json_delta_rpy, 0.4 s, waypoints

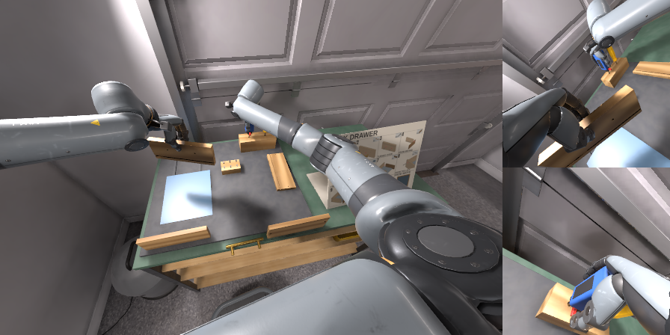R 782 -240 169, 0 -1 -100, 95 -30 0, 66, tips 17 5 124, 27 88 125, 6 88 125, -16 88 121. L 601 56 269, 1 0 -100, -86 51 0, 11, tips 17 -35 123, 25 -62 124, 6 -62 124, -14 -61 120. Base. Camera 124 -26 635, 62 -22 -75, -33 -94 0

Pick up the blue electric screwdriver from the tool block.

{"right": {"position": {"x": -0.2, "y": -0.9, "z": 0.8}, "rotation": {"roll": -0.1, "pitch": 0.2, "yaw": -0.1}, "thumb": {"thumb_x": 0.1, "thumb_y": 0.5, "thumb_z": -0.3}, "index": {"index_x": -0.4, "index_y": 0.2, "index_z": 0.0}, "middle": {"middle_x": 0.0, "middle_y": 0.2, "middle_z": 0.0}, "ring": {"ring_x": -0.3, "ring_y": -0.2, "ring_z": 0.0}}, "left": {"position": {"x": -0.1, "y": -0.2, "z": 0.7}, "grip": 0.00, "thumb": {"thumb_x": 7.2, "thumb_y": -42.0, "thumb_z": -25.1}, "index": {"index_x": -2.0, "index_y": 26.9, "index_z": -13.0}, "middle": {"middle_x": 0.0, "middle_y": 15.1, "middle_z": -7.2}, "ring": {"ring_x": 0.0, "ring_y": 5.2, "ring_z": -2.0}}, "base": {"forward": -0.1, "left": 0.0, "turn_left": 0.0}}
